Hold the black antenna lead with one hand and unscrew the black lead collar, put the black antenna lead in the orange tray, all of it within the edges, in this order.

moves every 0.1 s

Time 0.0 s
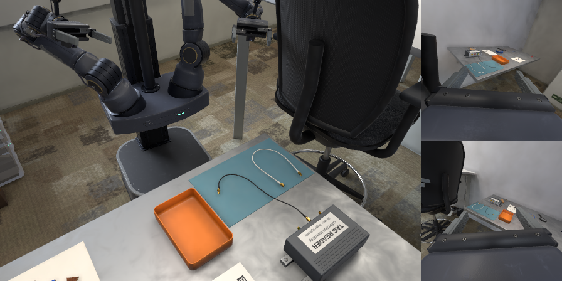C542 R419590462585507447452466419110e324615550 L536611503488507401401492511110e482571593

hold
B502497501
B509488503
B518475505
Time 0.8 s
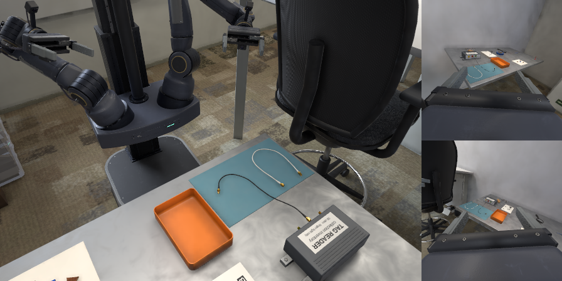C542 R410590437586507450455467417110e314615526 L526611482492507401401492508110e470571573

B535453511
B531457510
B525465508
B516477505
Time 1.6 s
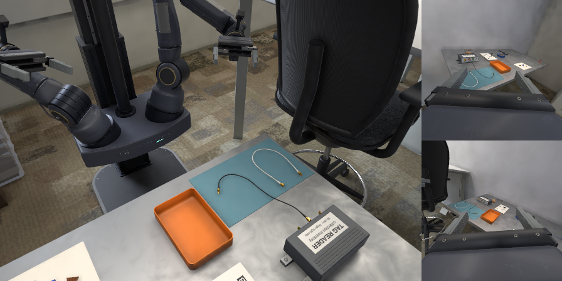C542 R405590415588507453457466416110e305615496 L520611464495507400400492505110e460571549

B543489506
B552487508
B560485508
B562484509
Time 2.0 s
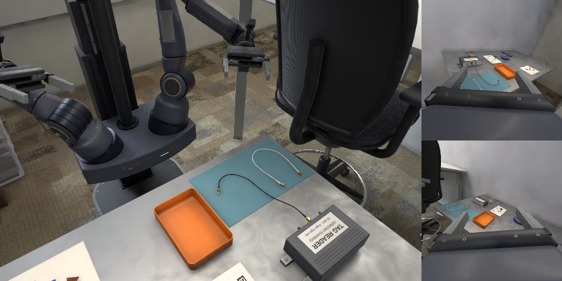C542 R413590394589507454459466415110e312615474 L527611445497507400400492503110e465571530

B564483509
B561484509
B555486508
B548488507
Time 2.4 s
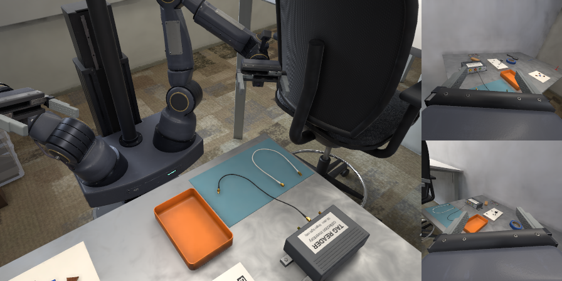C542 R425590366590507457462467414110e320615446 L537612420500507400400491500110e472571507

B536490505
B523493503
B510497502
hold
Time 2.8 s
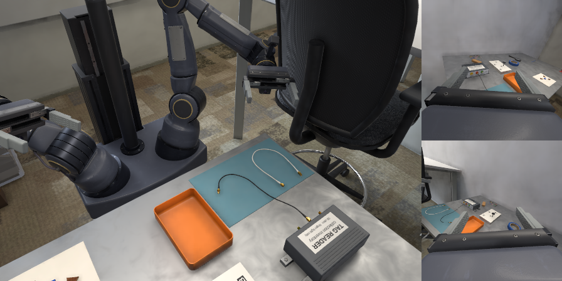C542 R428590358590507458462467414110e324615435 L540612413500507400400492499110e475571496

R500499502
hold
hold
R500499500 L500499500
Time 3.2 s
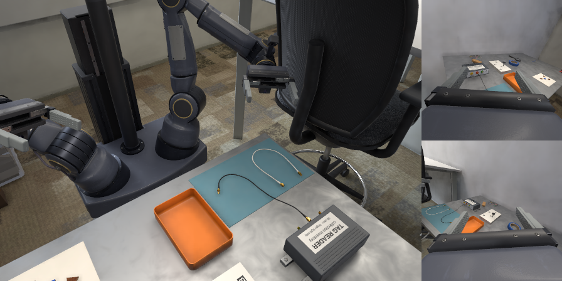C542 R428590359590507458462466414110e324615435 L540611414500507400400492499110e475571497

R500495500e500496500 L500495500e500495500
R500490500e500490500 L500490500e500490500
R501485500e500484500 L501485500e501484500
R500481500e500481500 L501481501e500481500
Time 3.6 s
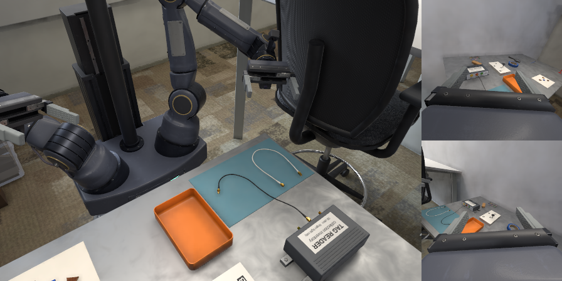C542 R428586359590507458462466414110e324611435 L540607414500507400400492499110e475568497

R500476500e501477500 L501476500e499479500
R500473500e501476500 L500473500e497479501
R501474500e501476500 L500474500e498479501
R500477500e500478500 L500477500e499479500
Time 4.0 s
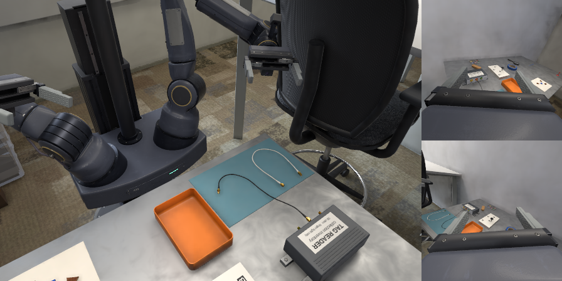C542 R428575359590507458462467414110e324602435 L540596414500507400400492499110e474559497

R500478500e500478500 L500478500e500478500
R500478500e500479500 L500479500e500478500
R501479501e500479500 L500480500e501478500
R501479501e500479500 L500479500e500478500
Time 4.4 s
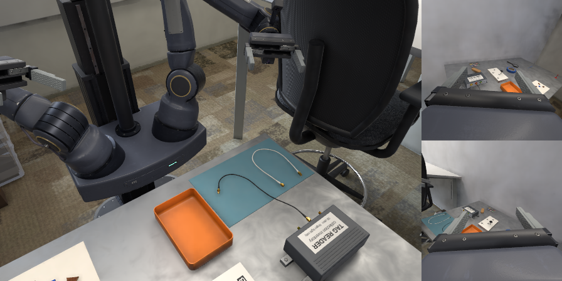C542 R428566359590507458462467414110e324593435 L540587414500507400400492499110e474550497

R501478500e500478500 L501478500e500478500
R500478500e500478500 L501477500e500478500
R500478500e500479500 L500478500e500479500
R500478500e500479500 L500479501e500478500
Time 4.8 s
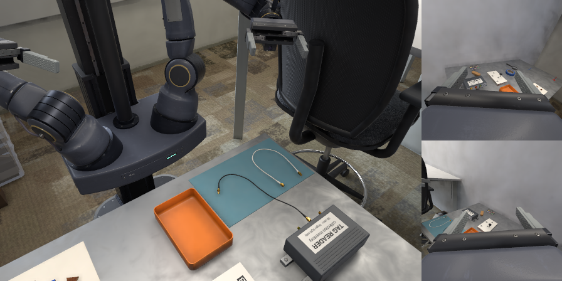C542 R428557359590507458462466414110e324584435 L540578414500507400400492499110e474541497

R500479500e500479500 L500479501e500479500
R501480500e500479500 L501480500e501478500
R500480500e500479500 L500479500e501478500
R500477500e500477500 L500477500e500477500
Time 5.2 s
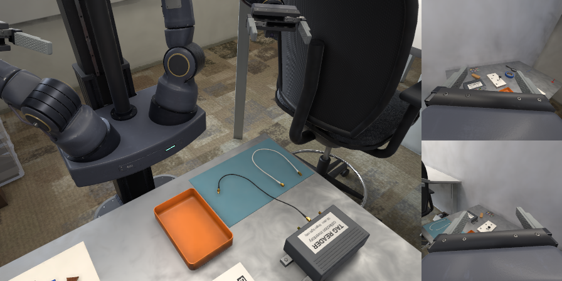C542 R428548359590507458462466414110e324575435 L540569414500507400400492499110e474532497

R500477500e500478500 L500477500e500478500
R501477500e500478500 L500477500e500478500
R501478500e500478500 L500479500e500478500
R500478500e500478500 L500478500e500478500
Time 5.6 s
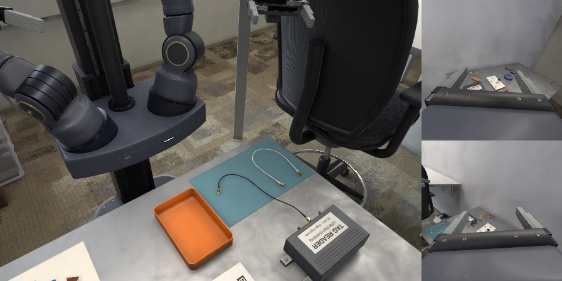C542 R428540359590507458462467414110e324565435 L540561414500507400400492499110e474523497

R500478500e500479500 L501479500e501478500
R500482500e499481500 L501482500e502478499
R501486500e498483500 L501486500e504479499
R500492500e499489500 L500491500e502486499
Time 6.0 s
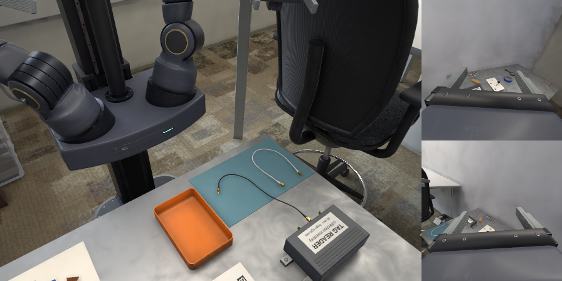C542 R428533359590507458462466414110e324557435 L540554414500507400400492499110e475514497

R500496500
hold
hold
hold
R506503500502500499500 L501502498501500501500
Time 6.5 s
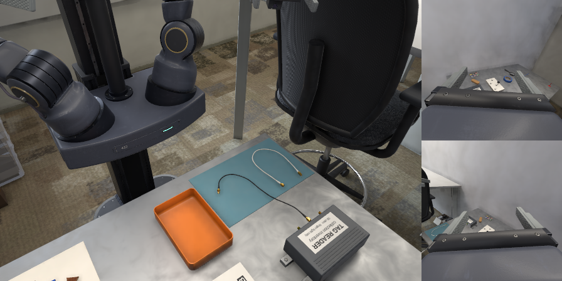C542 R428532359590507458462466414110e324556435 L540553414500507400400492499110e475513497

R514507499505501499492 L503506496502500502494
R526514498509501498500 L506512492505499503500
R537520497512502497486 L508518489507499504488
R544525498515502496500 L510523485509499506500
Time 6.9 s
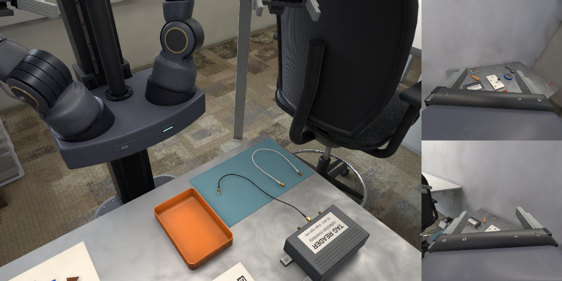C542 R438537358590509457460478411110e327549432 L542558411501513401401488498105e478512496

R546528498516502497479 L511528483510499507487
R547529499516501498500 L511530482511499508500
R548530500515501499495 L511531481512499508494
R546530501514501500500 L511531480512499508500
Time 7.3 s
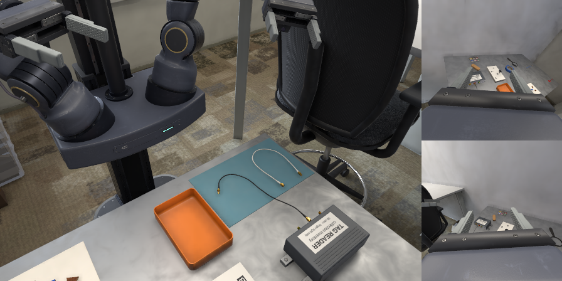C542 R455548357589515458458498409084e337534420 L546568404500526404402479494086e489512493

R545531502514502501494 L510531480511499508493
R544532503513502504500 L510531481511499508500
R543534504513501506494 L510532481511498507494
R542535504513501506500 L509532481512498507500
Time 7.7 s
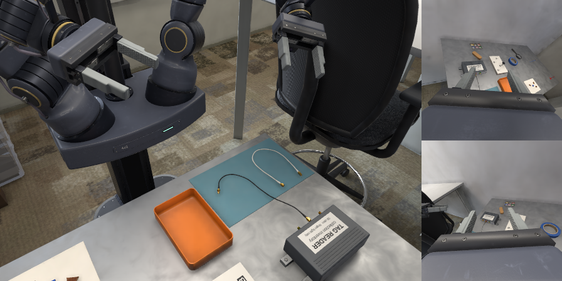C542 R476563358587528460455515412072e355520407 L550583395497543410406469488073e503514489

R542536505513502506495 L508531481511499507494
R540536506511503507500 L508530481511499507500
R540537506510504507495 L508531481511499508494
R539538507509505507500e560493478 L507531481511499508500
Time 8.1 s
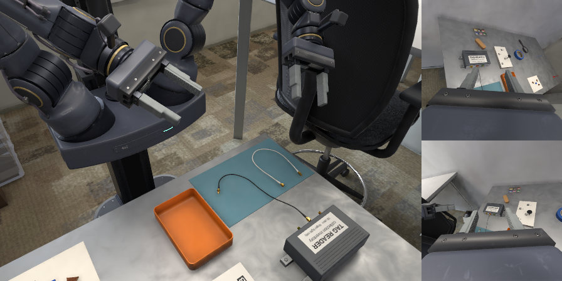C542 R491576359583541463451524417062e380513397 L554595387494555417409462482061e516517483

R538539508508505507494e561498480 L506532481511499507494
R536540508508505506500e560502485 L506532480511498507500
R535539509508505506495e560505491 L505531480511498507494
R533539509509505506500e557508493 L506530482511499507500
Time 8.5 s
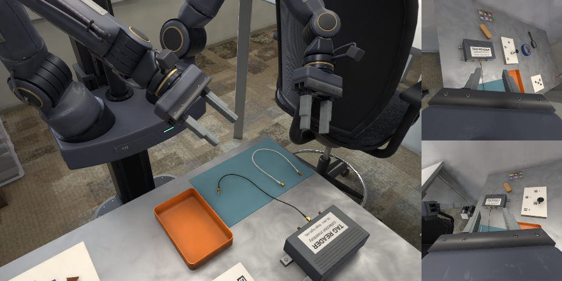C542 R509595362575554462441530425051e405513390 L557610378488568428415456473049e527523472

R533540511509505505495e557511495 L505530481511499507494
R533542512509505505500 L505532480511499507500
R533542512509505505494 L504532480511499507493
R531542512509506504500 L504531481511499507500
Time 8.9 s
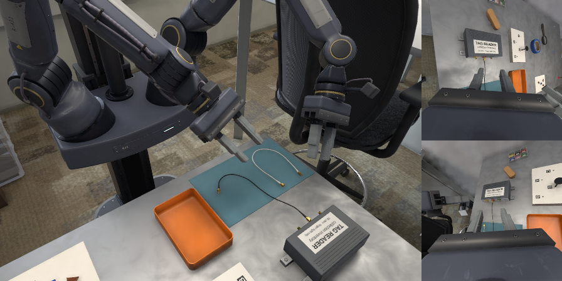C542 R524612366568565465433534434040e428519389 L560623370481577439420452465036e535530456

R530543512508507503494 L503530482511499508493
R529544511508508503500 L500531484511499507500
R527543510508508502492 L498531487510499506495
R523543506505505501500 L496528490508499505500
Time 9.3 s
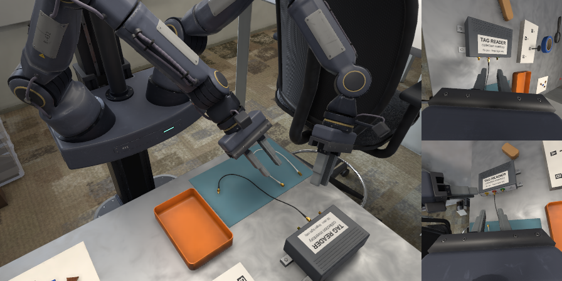C542 R536631370561572466425538446026e448531389 L560637363473583452425450456024e538540441

R518541500502502500496 L496524494507499504500
R512531497e523526496 L495516496505499503500
R507519497 L496509498503499502500
R502508500 L498503500
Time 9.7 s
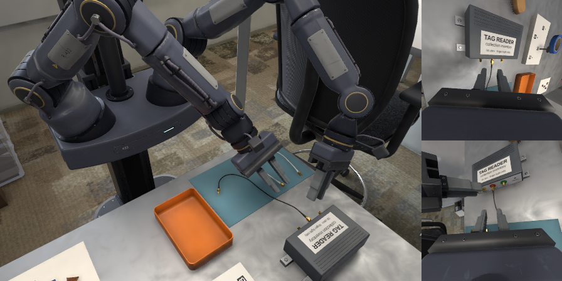C542 R543645370560573466424539448022e458541387 L559644361469585458429450451024e539546435

L499501500
hold
R499499500
hold
hold
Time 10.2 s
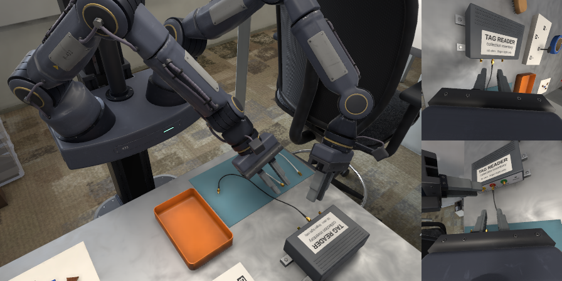C542 R543646370560572466424539448022e458542387 L559645361469585458429450451024e539546434

R498498500 L498498501
hold
L498498500
hold
hold
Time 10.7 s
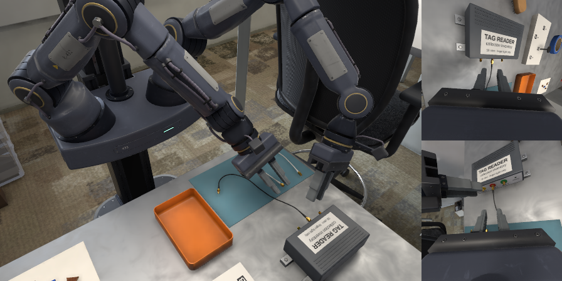C542 R543645370560572466424539448022e458542387 L559645361469585458429450451024e539546435

hold
R501504497 L497504498500500500497
R505509494500500500496 L495509494500500500495
R509515489 L493516490
R512517486500500500494 L492520488
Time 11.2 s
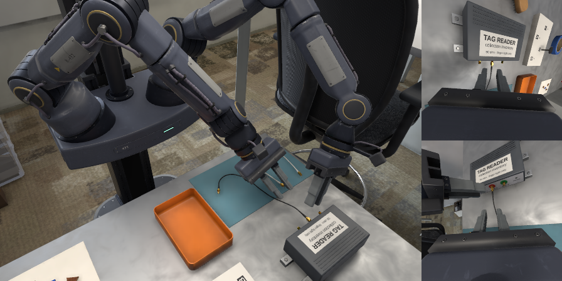C542 R545649368560573467424539448022e460545386 L558648358469585458429450451019e540548432

R512518486 L492519490
R512516489 L494514492500500500497
R509512493 L495510494
R506508496 L495507496
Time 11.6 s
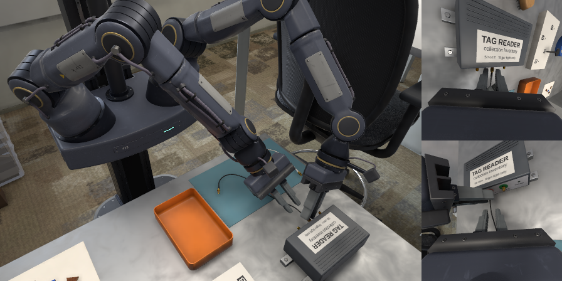C542 R550655363560573467424539448016e464553384 L556655355469585458429450451016e540553428

R503503498 L496504498
R500501499500500500497
R499499500500500499497
R499499501 L499499500500500499484
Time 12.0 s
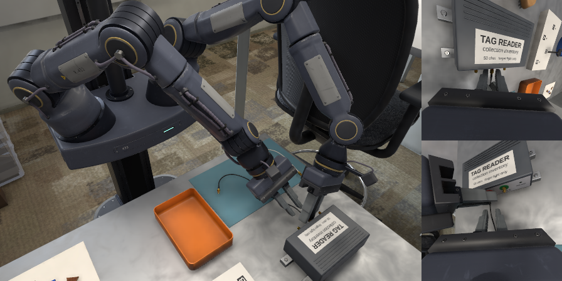C542 R551657362560573467424539448016e465554383 L555657354469585458429450451016e540554428

hold
R499498500500500500487
hold
hold
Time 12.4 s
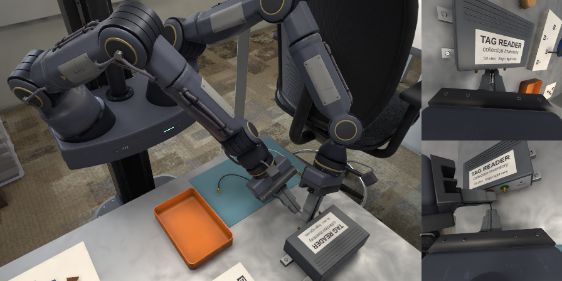C542 R551657362560573467424539448001e465554383 L555657354470586458428450451008e540554428

hold
hold
hold
L498499500496500506500e513511509
L498498500491500512500
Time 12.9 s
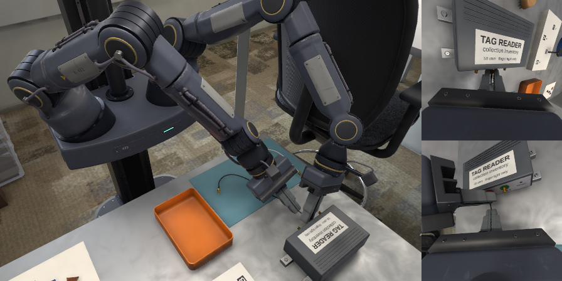C542 R551657362560573467424539448001e465554383 L555657354469585458429450451007e542555429

L498498500487500519500
L498498500485500522500
L498498500485500521500
L498498500487500517510
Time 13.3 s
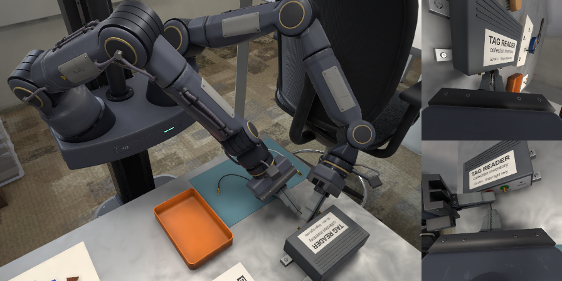C542 R551657362560573467424539448001e465554383 L554656354446561442449422465007e553568437

L499498500493500510507
R498500500 L499499500496500505500
hold
L499499501
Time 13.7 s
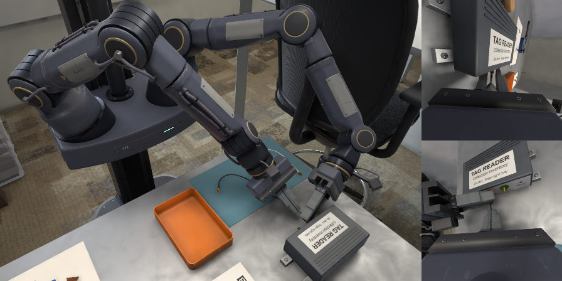C542 R551657362560573467424539448001e465554383 L554656354441552438456415470017e556574439

hold
L499499500502500498500
L498501500509500488500
L498501500518501475500
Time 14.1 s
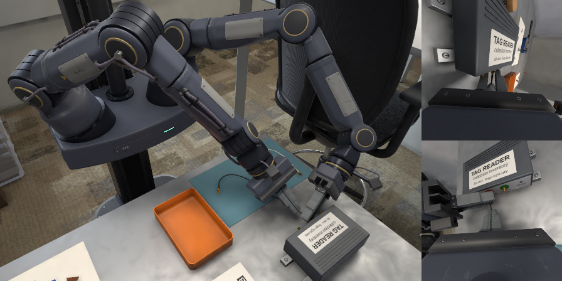C542 R551657362560573467424539448001e465554383 L555657354444559441451420466014e554570438

L499501501525501466500
L501500502528500460500
L501500502527500461500e424459444
L502498502523500466486e419478443
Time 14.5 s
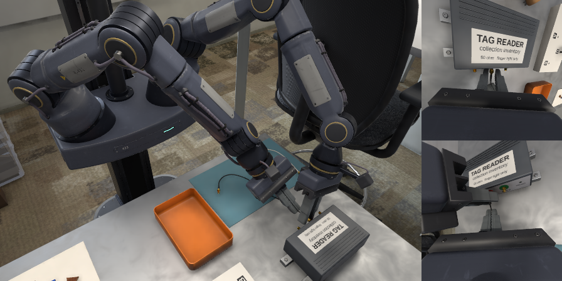C542 R551657362560573467424539448001e465554383 L555657354484594469422469446014e531549421

L502498501515500477500
L501497500507500489500
hold
R499499501 L499499500500500500500
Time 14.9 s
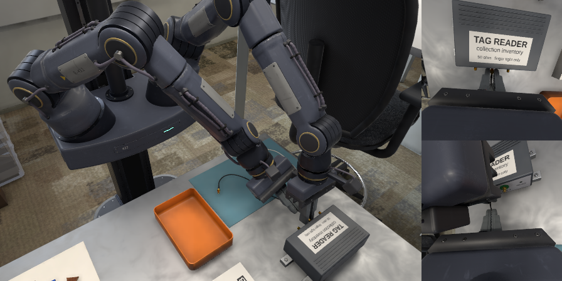C542 R551657362560573467424539448001e465554383 L556657355504598482418493444008e516547411

L498500500493500510500e518503509
L497500500484500523500
L496500499476500534500e563522536
L495499499472500541500e567541538
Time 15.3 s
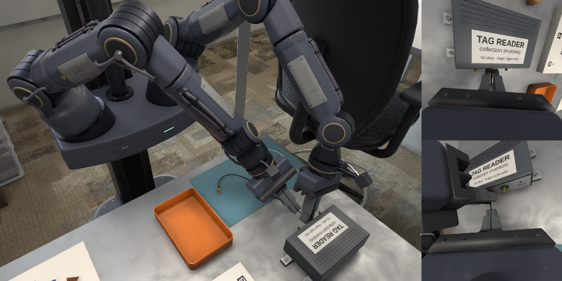C542 R551657362560573467424539448001e465554383 L555657354483593468422467447008e531550420

L496498499472500540500
L497498499476499534510
L498498500486499520507
hold
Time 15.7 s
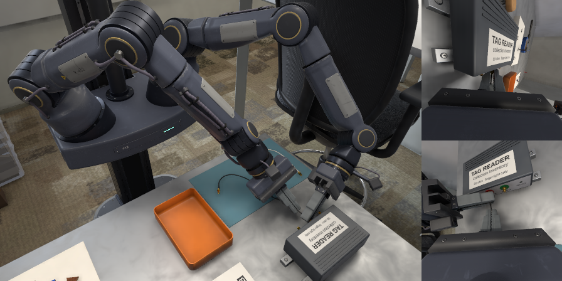C542 R551657362560573467424539448001e465554383 L554656354441553439455416470007e551570432

L498499500499500501500
L499499500501500499500
L499501500508500490500
L499501501516500478500
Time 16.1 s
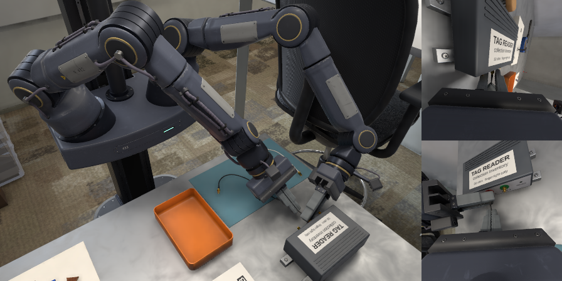C542 R551657362560573467424539448001e465554383 L555656354443558441452419467015e549568431

L498501501523500467500
L500501502528500460500
L501500502528500460500
L502498502524500464486
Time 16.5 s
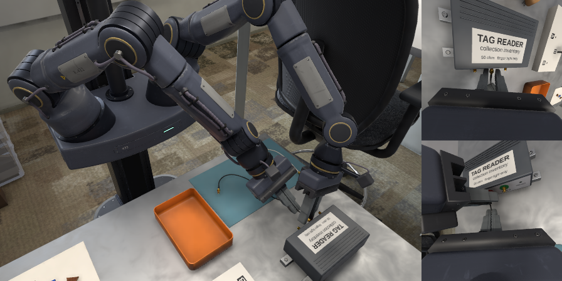C542 R551657362560573467424539448001e465554383 L554657354476590464425459448014e526549417

L502498501517500475500e440497463
L501498500508500488500
hold
hold
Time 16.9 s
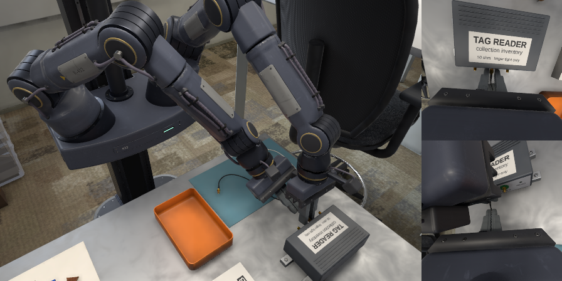C542 R551657362560573467424539448001e465554384 L555657354504598482418493444012e511548408

hold
hold
L497500501494500509500
L496500500486500521500
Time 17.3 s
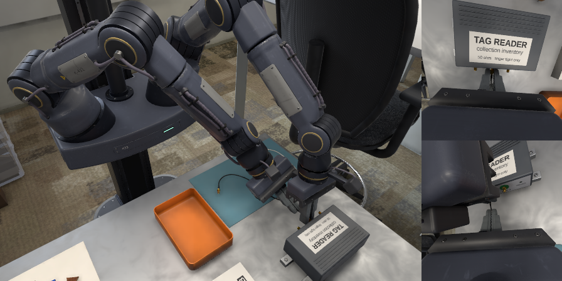C542 R551657362560573467424539448001e465554383 L556657354500598479418488444008e514548409

L495501500477500534500e570518539
L495500499472500542500
L495499499472500540500
L496498499475500535510
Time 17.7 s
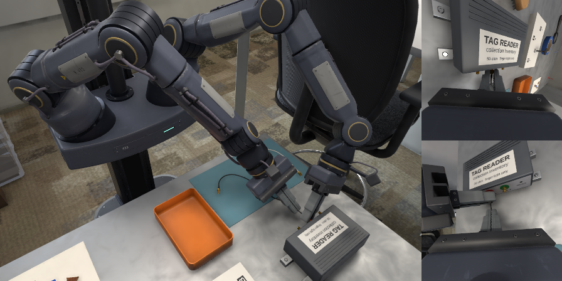C542 R551657362560573467424539448001e465554383 L555656354453571447441430460007e543560426

L497498500485500522507
L498499500494500509500
hold
hold
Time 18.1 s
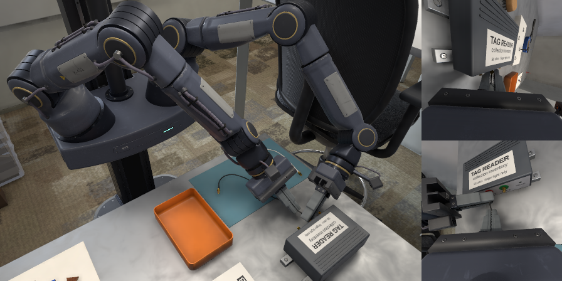C542 R551657362560572467424539448001e465554383 L554655354444558441451419468013e548567429

L499502501496499507500
hold
L499502501502499498500
L499503502511500486500
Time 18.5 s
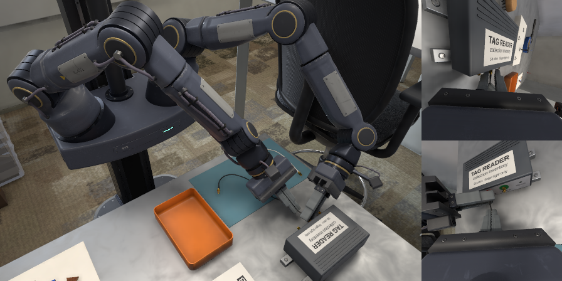C542 R551657362560573467424539448001e465554383 L554656354446561442449421466014e547565428

L500504502520500473500
L500502503526500464500
L500499502526500461500
L501497501523500465486
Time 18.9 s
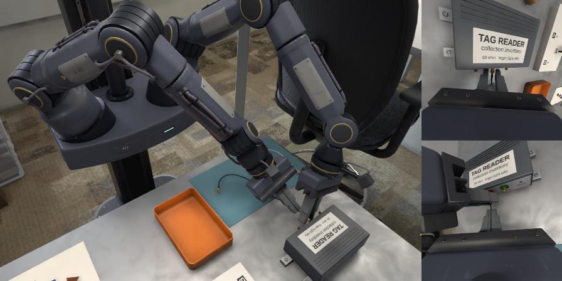C542 R551657362560573467424539448001e465554384 L555657355476590464424460448014e525550415

L502497500516500475500
L501497500508500488500
hold
hold
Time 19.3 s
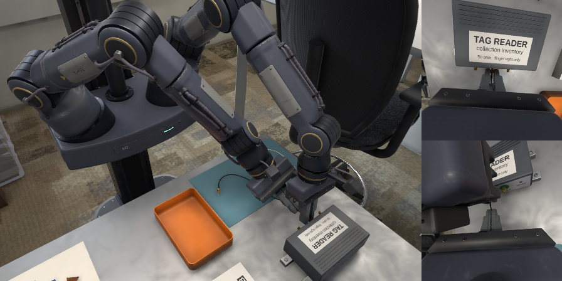C542 R551657362560573467424539448001e465554384 L556657355504598482418493444008e510548407

hold
hold
L498500500494500507500
L497500500486500520500
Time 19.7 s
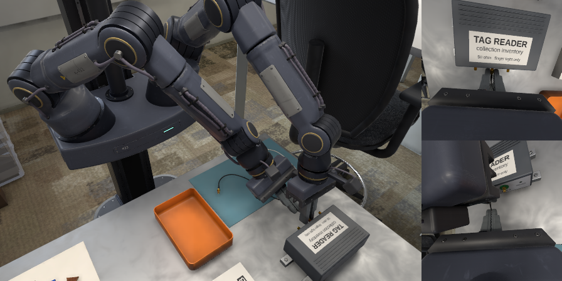C542 R551657362560573467424539448001e465554384 L555657355501598480418489444007e513548409

L496500499478500533500e569516537
L495500499473500541500e575535541
L496498499472499540500
L497498499475499535510
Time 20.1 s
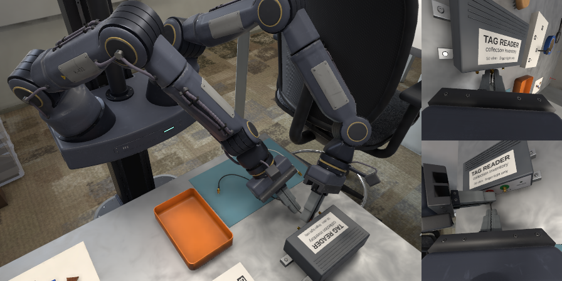C542 R551657362560573467424539448001e465554383 L555656354454572448439432459007e542559425

L498498499483499524507
L498499500493500510500
L498499500499500502500
hold
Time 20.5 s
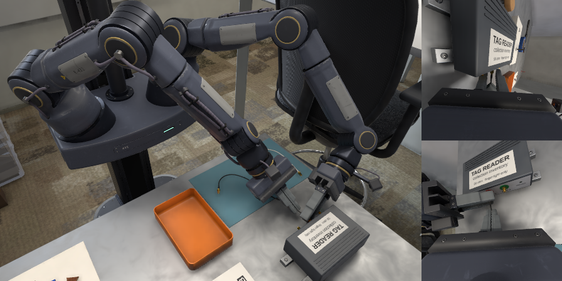C542 R551657362560573467424539448001e465554383 L554656354440552439456415471017e550570430

L499500500506500492500
L499501501514500480500
L498501501523500468500
L499502502528500460500
